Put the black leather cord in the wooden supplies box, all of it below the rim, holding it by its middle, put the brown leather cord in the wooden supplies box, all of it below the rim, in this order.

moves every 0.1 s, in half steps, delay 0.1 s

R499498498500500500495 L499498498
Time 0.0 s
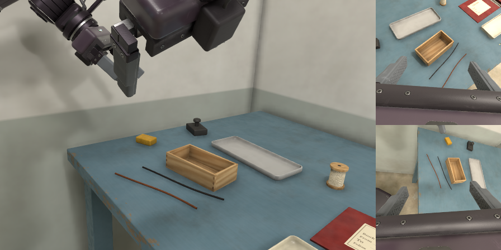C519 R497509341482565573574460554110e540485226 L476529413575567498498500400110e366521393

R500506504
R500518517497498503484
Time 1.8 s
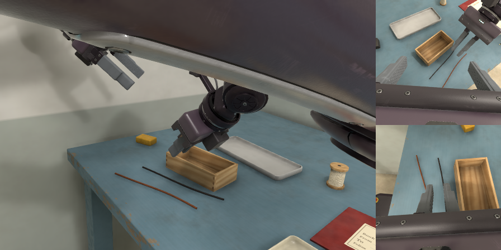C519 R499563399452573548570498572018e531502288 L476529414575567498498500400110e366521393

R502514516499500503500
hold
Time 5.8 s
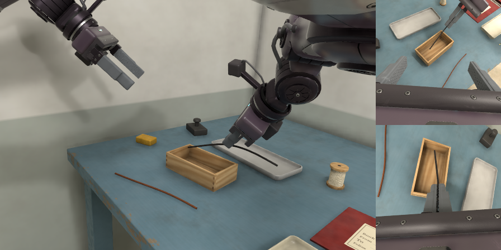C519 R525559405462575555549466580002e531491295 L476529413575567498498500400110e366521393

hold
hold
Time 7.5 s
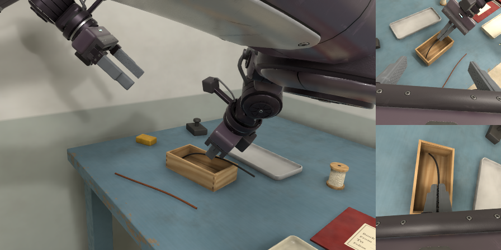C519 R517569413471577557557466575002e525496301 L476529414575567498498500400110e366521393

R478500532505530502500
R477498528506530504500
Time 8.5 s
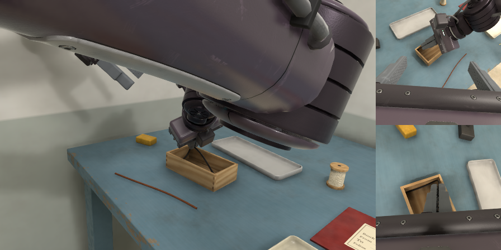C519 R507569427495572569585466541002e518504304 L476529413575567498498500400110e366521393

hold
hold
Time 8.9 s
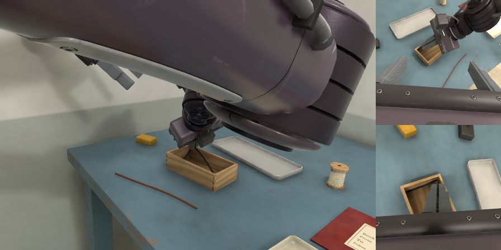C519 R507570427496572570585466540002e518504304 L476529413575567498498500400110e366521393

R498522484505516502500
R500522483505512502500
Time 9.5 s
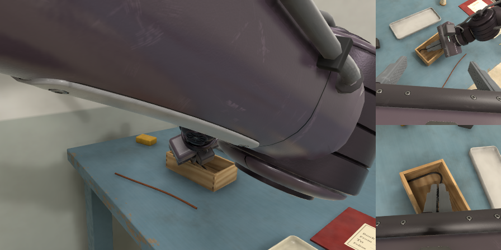C519 R509577422498569573587466536002e520510298 L476529413575567498498500400110e366521393

R508504488500490500500
hold
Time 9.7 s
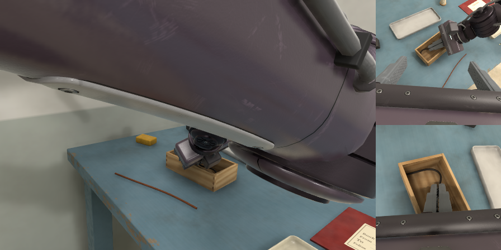C519 R511578420494569572585465540002e522509297 L476529413575567498498500400110e366521393

hold
hold
R495498493500500500512
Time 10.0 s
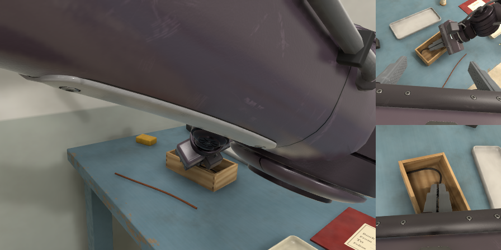C519 R511578420493569572584466541002e522509297 L476529413575567498498500400110e366521393

R491498488
hold
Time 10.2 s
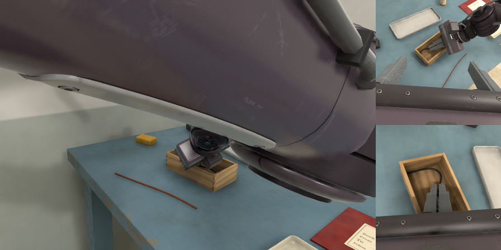C519 R510578420493569572584466541002e522509297 L476529413575567498498499400110e366521393

R500496496
R499484498
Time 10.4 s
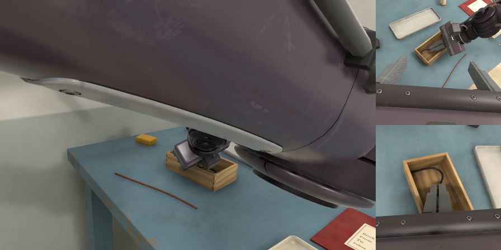C519 R509578419493569572584466541004e523510296 L476529413575567498498500400110e366521393

R499470498
R501458497
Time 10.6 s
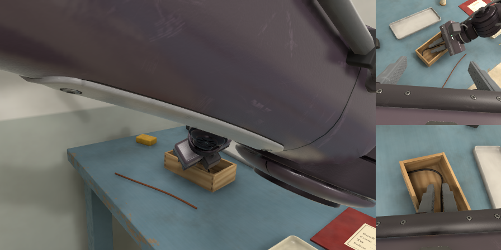C519 R509577419493569572584466541014e523509296 L476529413575567498498500400110e366521393

R506456498
R513456499497502503500
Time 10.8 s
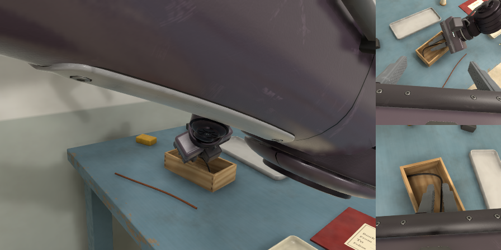C519 R510572419493569572584465541014e524507295 L476529413575567498498500400110e366521393

R519460499494506507500
R515466490490510513500
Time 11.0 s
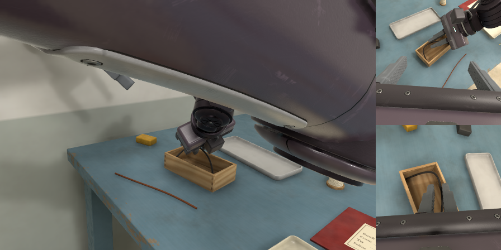C519 R511567420493570572585467541014e525505296 L476529413575567498498500400110e366521393

R512470480485512517500
R509476479486512514500
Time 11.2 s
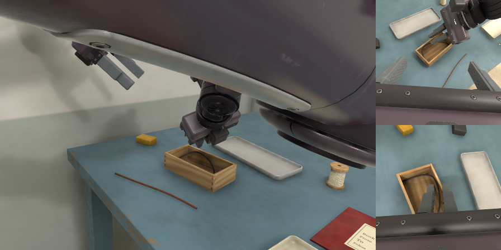C519 R513564419492572569588472539014e526503296 L476529413575567498498500400110e366521393

R504482483489510511500
hold
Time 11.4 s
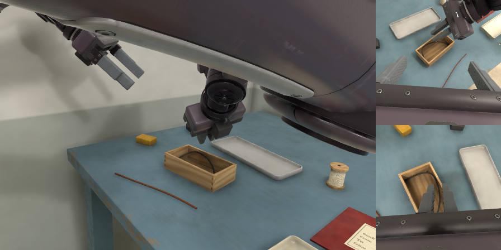C519 R514561417491575566591479536014e526501296 L476529413575567498498500400110e366521393

R500496496
hold
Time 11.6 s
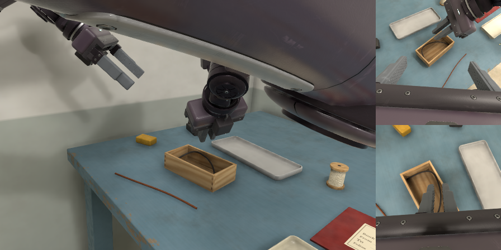C519 R514560416491576564592483534014e526500297 L476529413575567498498500400110e366521393

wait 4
R501498497
hold
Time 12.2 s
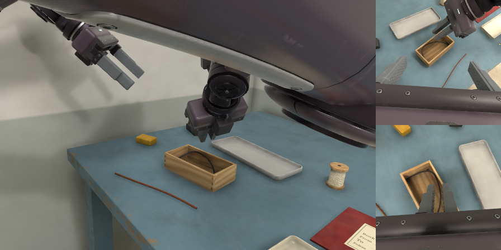C519 R514560416491577564592483534014e526500297 L476529413575567498498500400110e366521393

hold
hold
R489494487498492501503
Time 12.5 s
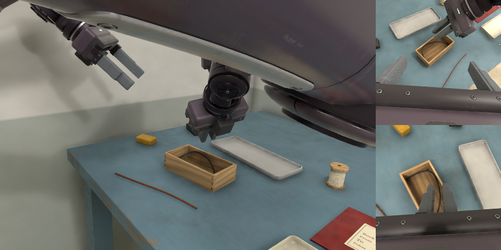C519 R515560416491577564592483534014e526500297 L476529413575567498498500400110e366521393

R475492475494482502505
R466492464493474503500
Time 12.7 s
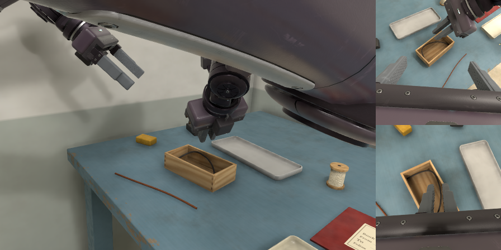C519 R514560415489577563591483537014e527500296 L476529413575567498498500400110e366521393

R459492456491468506509
R456492453491466506500
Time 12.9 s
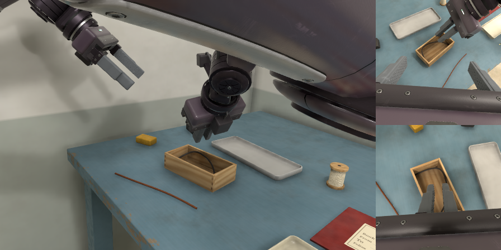C519 R510559412482579559588485546014e528499296 L476529413575567498498500400110e366521393

R458494452491466504512
R458500452491466504500
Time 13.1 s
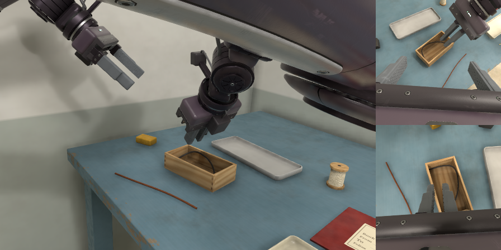C519 R505558407473580554581488557014e529497295 L476529413575567498498500400110e366521393

R456506453490466506504
R456516453490466506500
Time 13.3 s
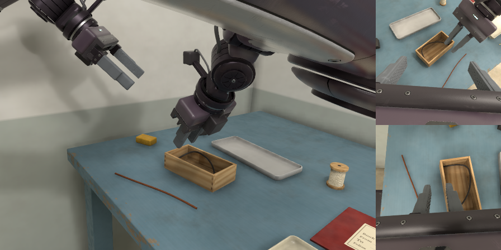C519 R501558402466581547573491568026e529496295 L476529413575567498498500400110e366521393

R461524455491466504500
R471528464493474503500
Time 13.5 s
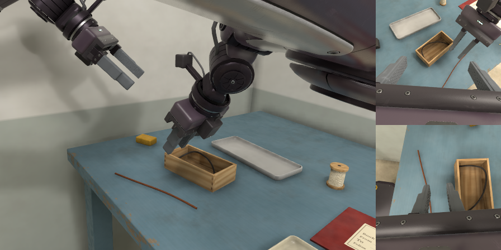C519 R496560397458582539563496577028e529495296 L476529413575567498498500400110e366521393

R480526476496484501500
R490516485498492501500
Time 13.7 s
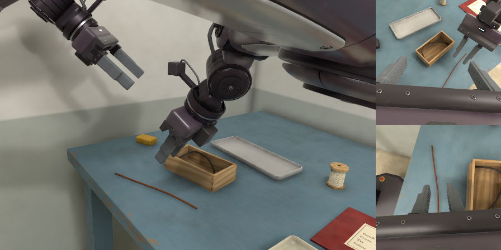C519 R492563393453583532555499584028e528495297 L476529413575567498498500400110e366521393

R497504493
hold
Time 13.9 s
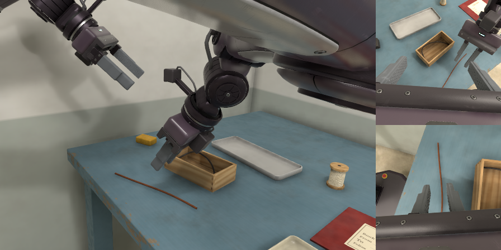C519 R491566392452583529552500586028e527496297 L476529413575567498498500400110e366521393

hold
R495510504
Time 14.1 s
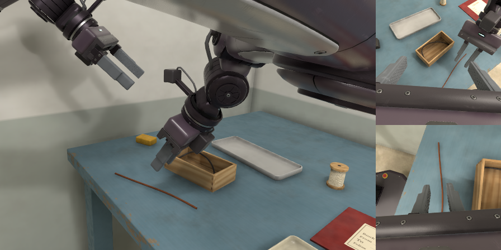C519 R491566391452583529552500586028e527496297 L476529413575567498498500400110e366521393

R489524511
R482538515
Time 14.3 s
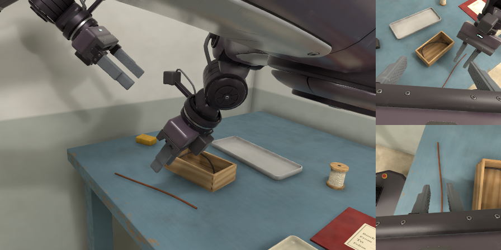C519 R490568392452583529552500585028e527496298 L476529413575567498498500400110e366521393

R481546518
R485544512
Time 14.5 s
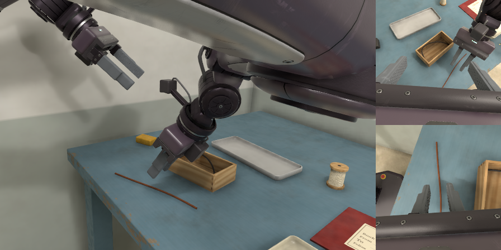C519 R488573395452583529552500586028e524498300 L476529413575567498498500400110e366521393

R491538506
R497528499
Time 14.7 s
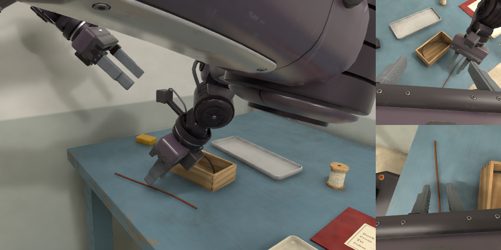C519 R487578396452583529552500586028e521500303 L476529414575567498498499400110e366521393

R501520497
R499510496
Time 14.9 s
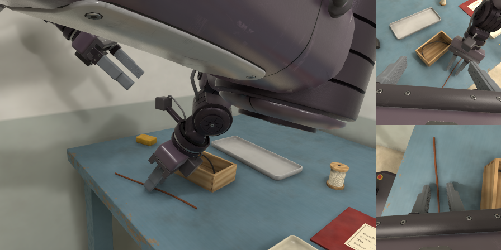C519 R487581396452583529552500585028e520501304 L476529413575567498498500400110e366521393

hold
R499502496500500500472
hold
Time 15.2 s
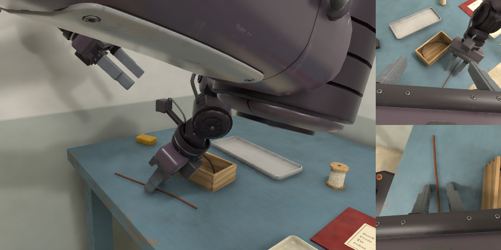C519 R487581396452583529552500585028e519502304 L476529413575567498498500400110e366521393

hold
hold
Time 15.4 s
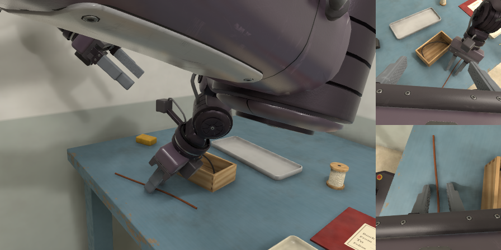C519 R487581396452583529552500586028e519502304 L476529413575567498498500400110e366521393

hold
hold
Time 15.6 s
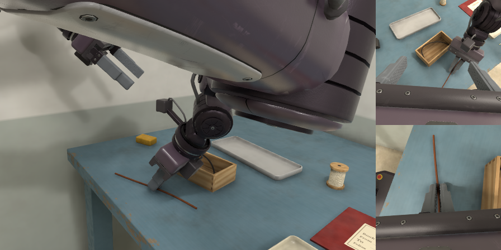C519 R487581396452583529552500586003e519501304 L476529413575567498498500400110e366521393

hold
hold
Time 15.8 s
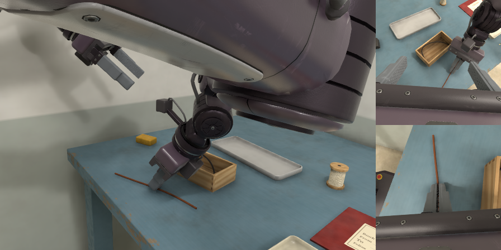C519 R487581396452583529552500586002e519502304 L476529413575567498498500400110e366521393

R502486493
R506468489
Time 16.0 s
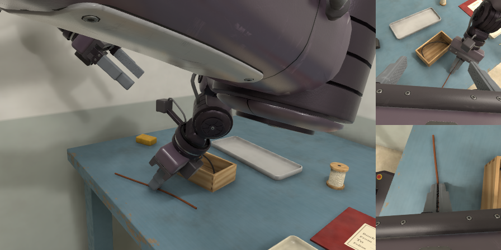C519 R487581396452583529552500586002e519502304 L476529413575567498498500400110e366521393

R512448482
R519434477
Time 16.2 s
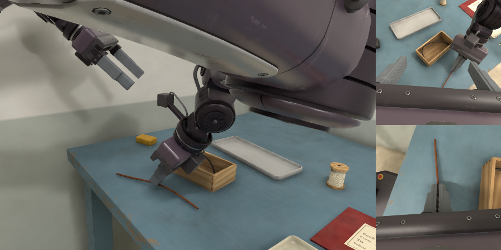C519 R488577395452583529552500585002e521500303 L476529414575567498498499400110e366521393

R524426478
R528428483502500499500e521476483
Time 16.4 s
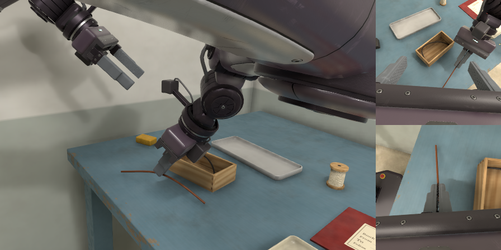C519 R491569393452583530552499585002e525498299 L476529413575567498498500400110e366521393

R547448499507500491500
R569468516513500484500
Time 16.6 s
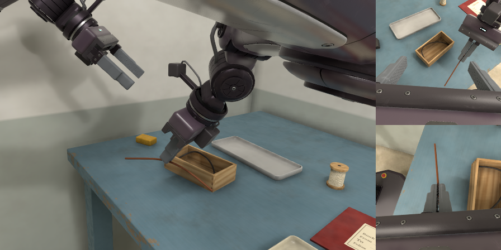C519 R495562392454583531552497585002e528495297 L476529413575567498498500400110e366521393

R580484529518500480500
R584494534520502479500
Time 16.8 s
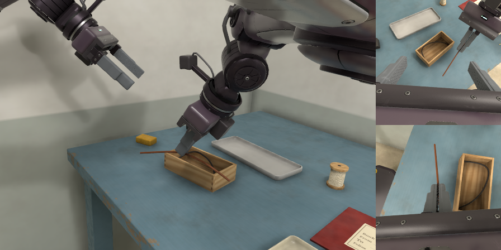C519 R503559395459584536552489585002e530492296 L476529413575567498498500400110e366521393

R581496533520502479500
R574496531518502480500
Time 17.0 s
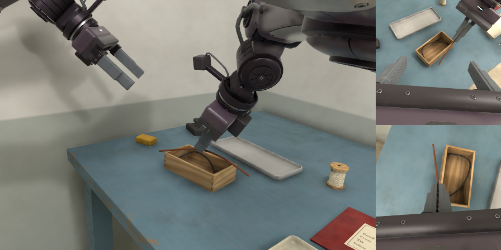C519 R513559399466584542551479583002e530490295 L476529413575567498498500400110e366521393

R554496524513502484500
R534496515511502489500
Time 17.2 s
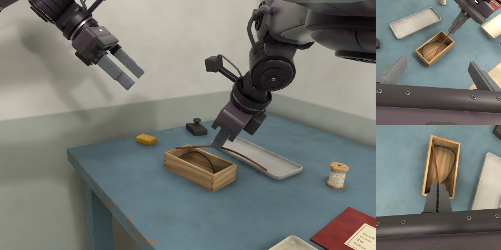C519 R520559402472584547549470582002e530489295 L476529413575567498498500400110e366521393

R517498506
hold
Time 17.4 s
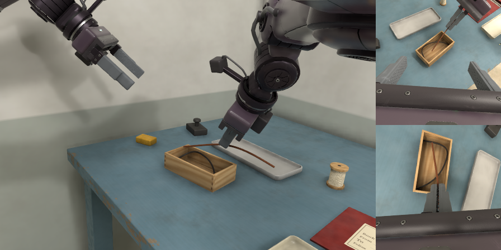C519 R524559404475583550549466580002e530489295 L476529413575567498498500400110e366521393

R499498496
hold
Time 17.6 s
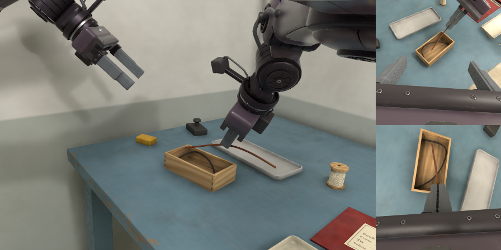C519 R524559404475583550549466580002e530489295 L476529413575567498498500400110e366521393

hold
hold
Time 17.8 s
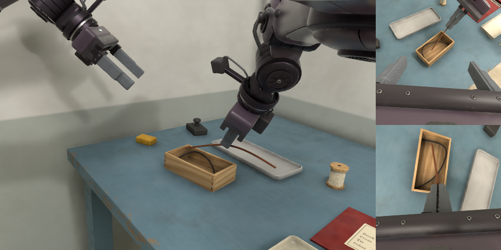C519 R524559404475583550549466580002e531489295 L476529413575567498498500400110e366521393

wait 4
R487512501499498498500
R479528506499500496500
